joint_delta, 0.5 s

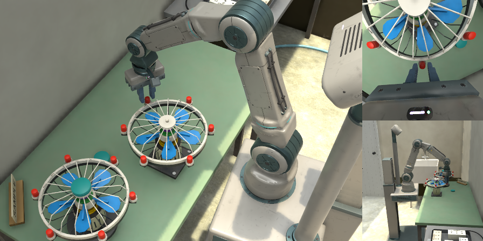R joints 9 15 -2 113 1 52 27, 487 -82 179, 0 0 -100, 62 79 0, 25. Torso joints 480. Base. Camera 34 746 1199, 24 -59 -77, -93 -37 0

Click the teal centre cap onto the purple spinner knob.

R446505529410491583539544 B500500500
